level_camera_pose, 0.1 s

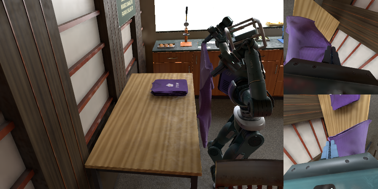R 440 459 1665, -72 68 12, 68 73 -10, 4. L 340 461 1063, -72 69 12, -70 -70 -15, 4. Base. Camera 1811, -3 46 89, 100 7 0
R610615666428568512568573490004 L585615516428569512430430485004 B500500500

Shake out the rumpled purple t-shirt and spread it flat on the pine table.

R610622666433574512573568489004 L585622516433573511426434486000
